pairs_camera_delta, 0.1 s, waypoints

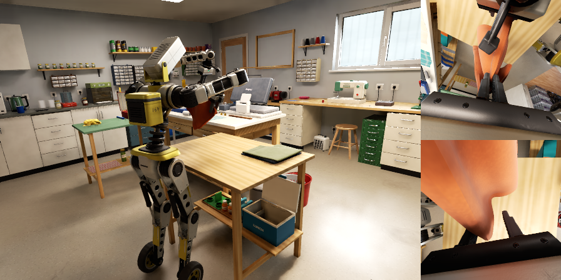R 20 -207 1707, -27 84 46, 57 -24 78, 50. L -59 -388 1708, -27 84 48, -58 25 -78, 7. Base. Camera 549, -5 -96 -27

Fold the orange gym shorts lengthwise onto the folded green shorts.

R: position x=-8 y=+2 z=+4 rotation rx=+0.9 ry=-0.4 rz=+1.2 | L: position x=+0 y=-1 z=+0 rotation rx=+0.1 ry=+0.0 rz=+0.1 grip=-2 | base forward=+0 left=+0 turn_left=+0.0
